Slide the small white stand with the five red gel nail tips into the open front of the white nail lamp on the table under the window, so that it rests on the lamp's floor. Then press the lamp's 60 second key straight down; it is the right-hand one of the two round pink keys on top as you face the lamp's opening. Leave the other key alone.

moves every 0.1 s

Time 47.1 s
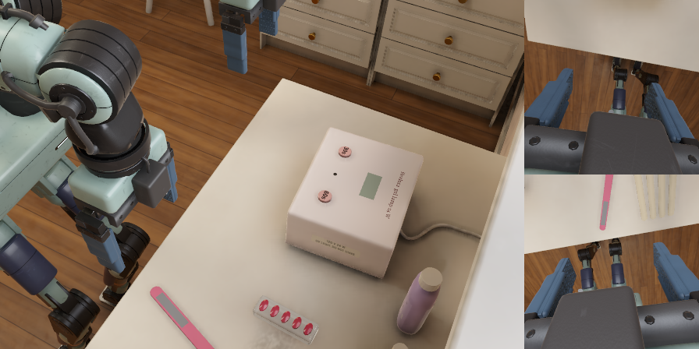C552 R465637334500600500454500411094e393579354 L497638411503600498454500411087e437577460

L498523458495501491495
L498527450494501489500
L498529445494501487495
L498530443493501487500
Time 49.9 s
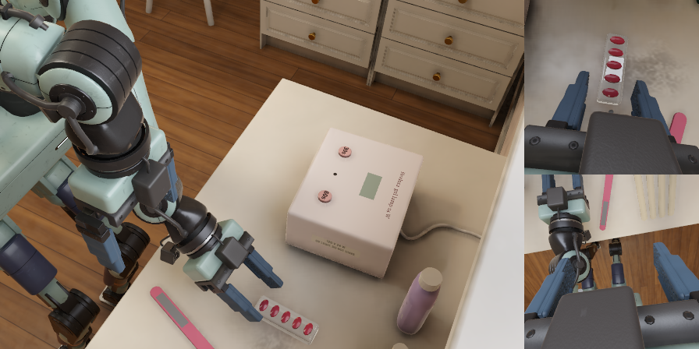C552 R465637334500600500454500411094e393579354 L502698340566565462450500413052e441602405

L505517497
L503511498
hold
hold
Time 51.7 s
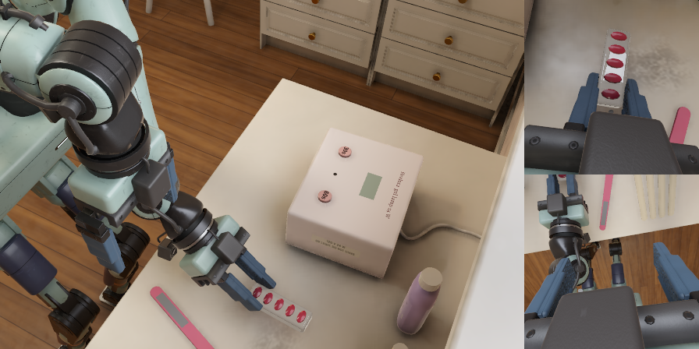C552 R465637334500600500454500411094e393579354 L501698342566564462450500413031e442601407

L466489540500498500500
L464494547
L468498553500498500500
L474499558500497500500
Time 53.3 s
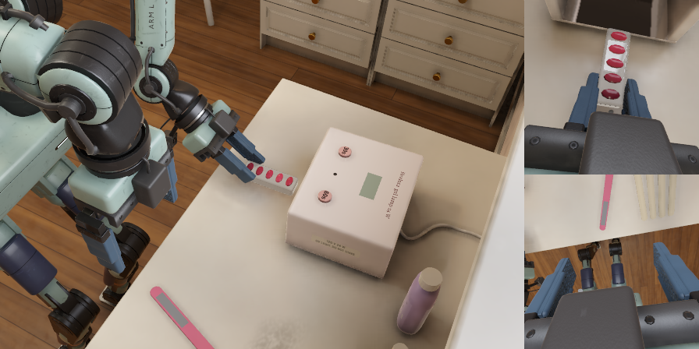C552 R465637334500600500454500411094e393579354 L497697402570564469459500409031e455591452

hold
L511500496e504504503
L523500490e507508503
L535501485
L540501483
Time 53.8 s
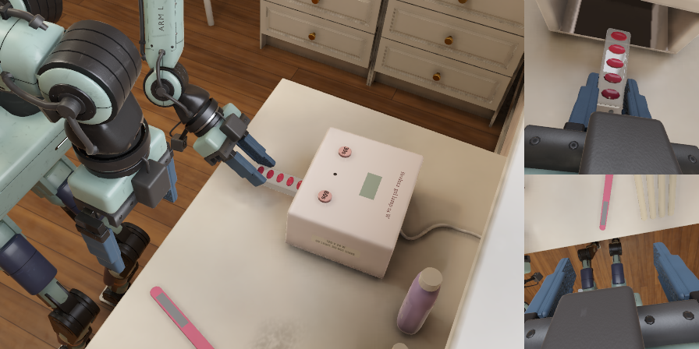C552 R465637334500600500454500411094e393579354 L504697400570564469460500409031e457593452

L543501482
L543501482
L541502483
L537502484
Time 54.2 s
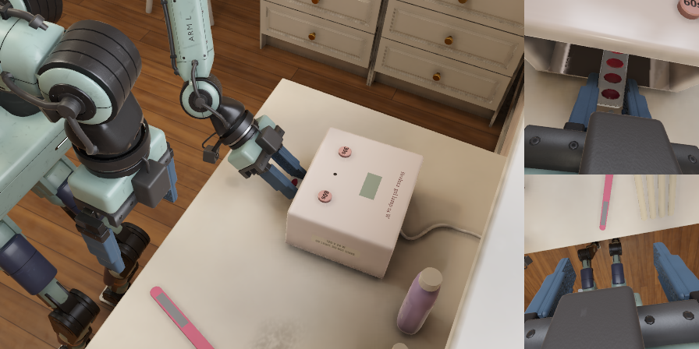C552 R465637334500600500454500411094e393579354 L518698393570565469460500409031e460597449

L532502486
L525502489e505509487
L515503493e503506490
L507503497500500500521e502504494
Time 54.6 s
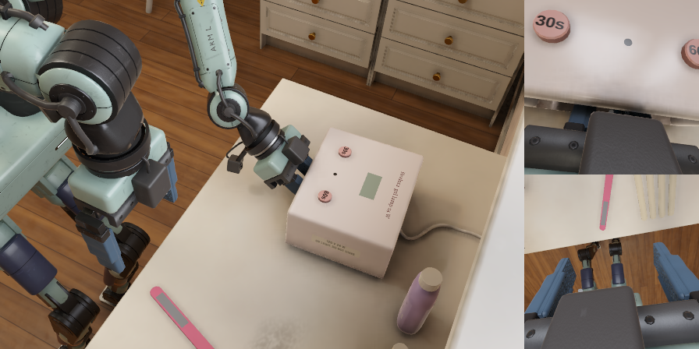C552 R465637334500600500454500411094e393579354 L528698389570564469459500409031e462601445

hold
hold
hold
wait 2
L487499506
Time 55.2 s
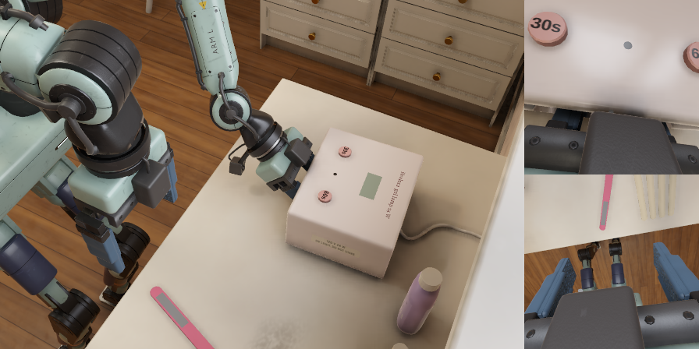C552 R465637334500600500454500411094e393579354 L528699389570565469459500409052e463602445

L475496511
L463487513502500503500
L462477511503500507460
L471473506505500509460
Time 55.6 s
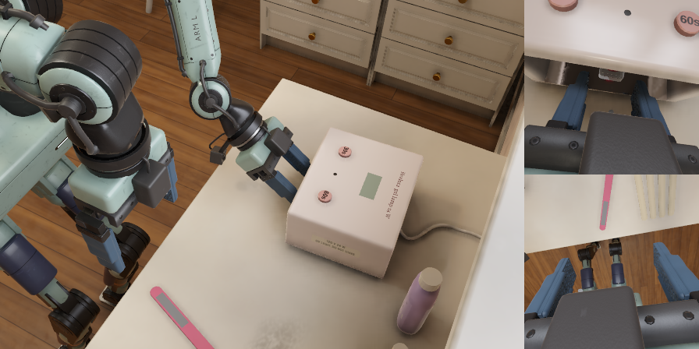C552 R465637334500600500454500411094e393579354 L520697392569566469459500409052e458595449

L482473501505500510460e470469496
L491475498505500510481e472474489
L494475496504499510500
L496476495504499509500
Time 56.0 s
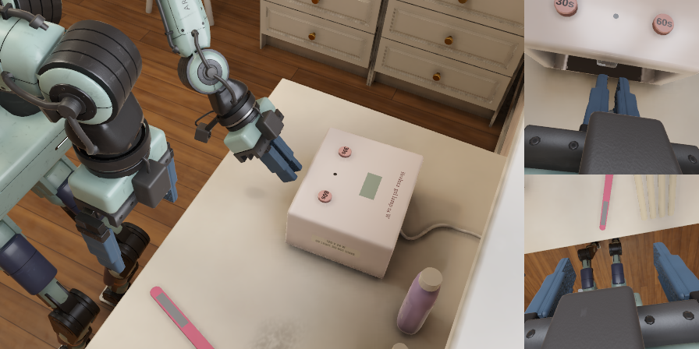C552 R465637334500600500454500411094e393579354 L513688393561575474459501409012e448585447

L498479494503500509500
L501481493503500508500
L502484492503500509500
L502485492504500509500
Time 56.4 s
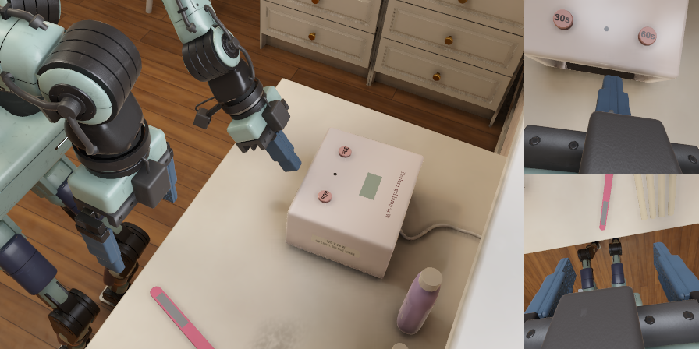C552 R465637334500600500454500411094e393579354 L513679391552582478460500408000e444582446

L504485491504500510500
L512485484506500514500
L521487476507500518500
L528493471508501519500
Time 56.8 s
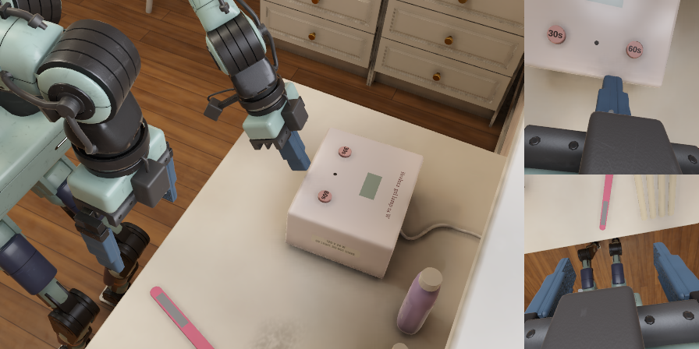C552 R465637334500600500454500411094e393579354 L517674386539591484460501408000e450587445

L531499471507501518500
L529502475505501514500
L524503481504500510500
L515502489502500505500
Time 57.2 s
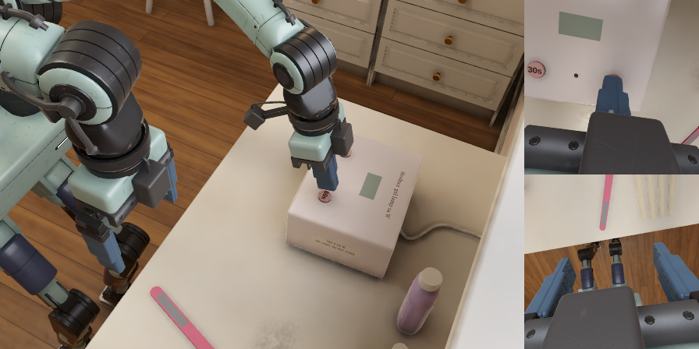C552 R465637334500600500454500411094e393579354 L526674377522597490459500409000e460603432

hold
hold
hold
hold
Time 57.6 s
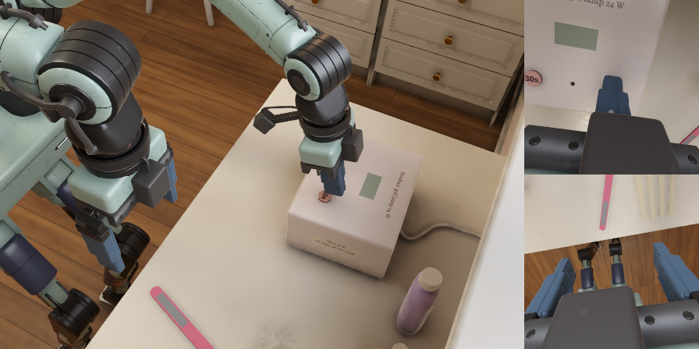C552 R465637334500600500454500411094e393579353 L528674375519598491459500409000e462607430

L501506500
L500513500
L500517500
L500515500
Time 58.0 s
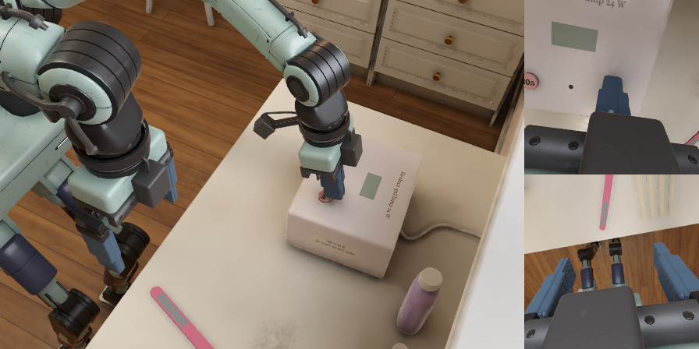C552 R465637334500600500454500411094e393579354 L528678375519598491459500409000e462607430

L500509500
hold
hold
hold
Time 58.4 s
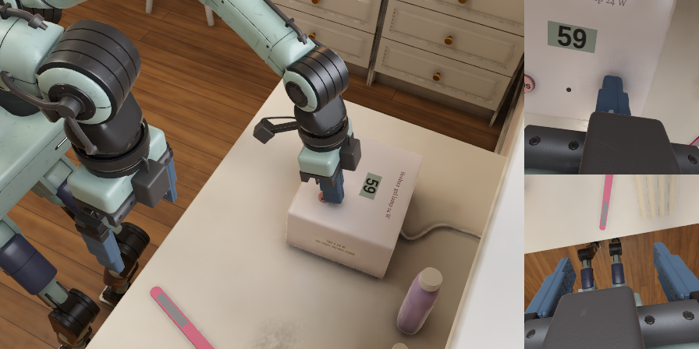C552 R465637334500600500454500411094e393579354 L528679375520598491459500409000e462608430

L500492501
L499479501500500501540
L495464503500500500540
L488456505500500500540
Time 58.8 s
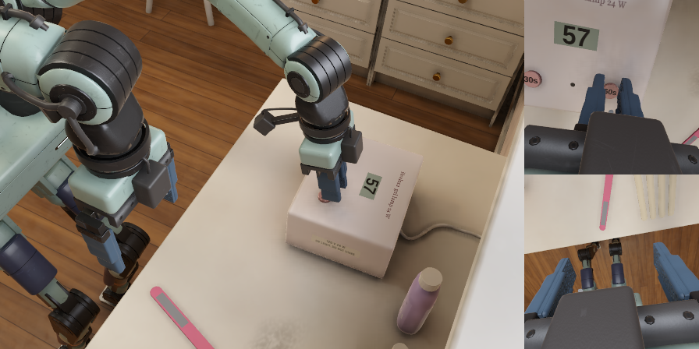C552 R465637334500600500454500411094e393579354 L528675375519598491459500409018e461606430

L478459509500500500540
L472466512500500500540
L471476512500500500522
L476484510
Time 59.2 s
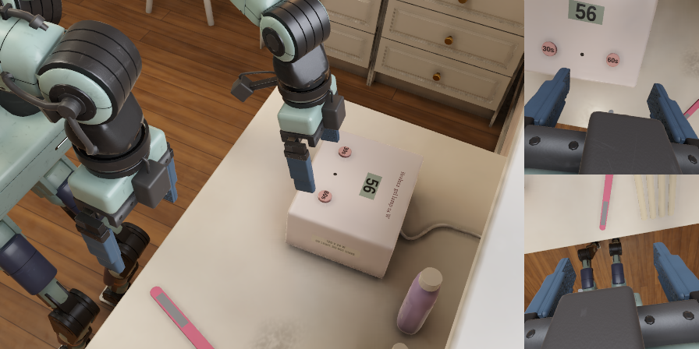C552 R465637334500600500454500411094e393579353 L520661379519598491459500409094e455595437

L485491506
hold
hold
hold
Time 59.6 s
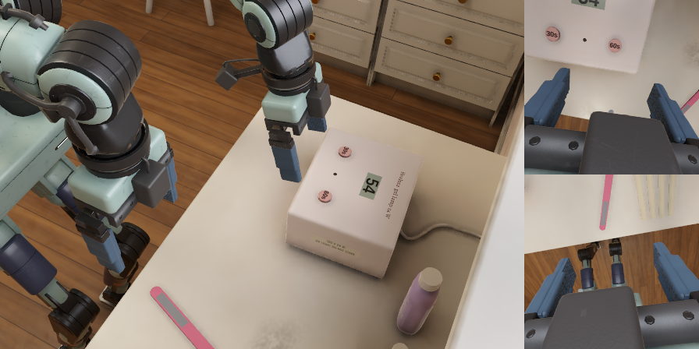C552 R465637334500600500454500411094e393579354 L516659381519598491459500409094e453591439

hold
hold
hold
hold
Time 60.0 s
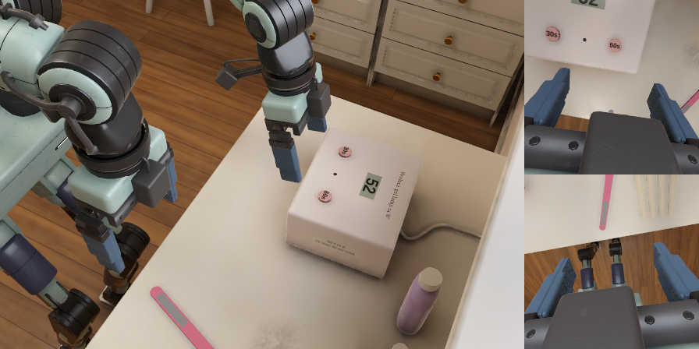C552 R465637334500600500454500411094e393579354 L516659381519598491459500409094e453591439

hold
hold
hold
hold
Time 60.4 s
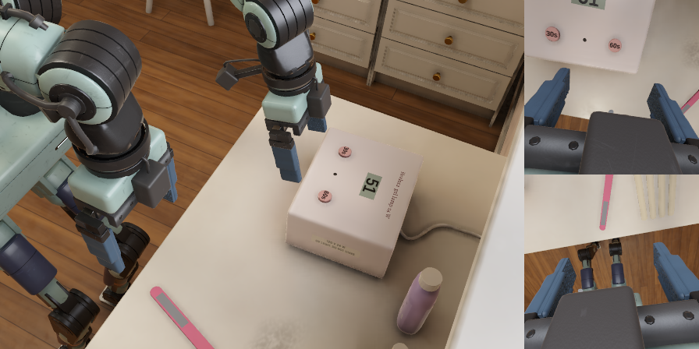C552 R465637334500600500454500411094e393579354 L516659381519598491459500409094e453591439

hold
hold
hold
hold
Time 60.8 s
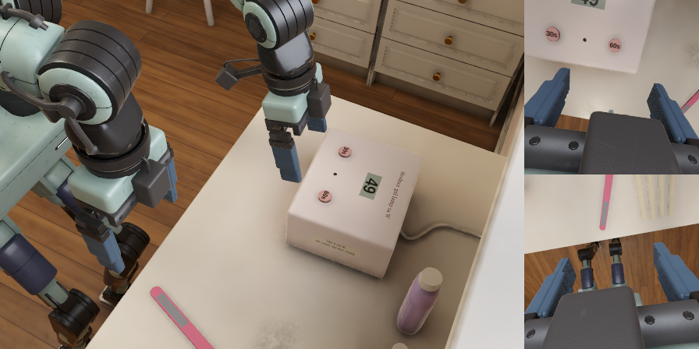C552 R465637334500600500454500411094e393579354 L516659381519598491459500409094e453591439

done
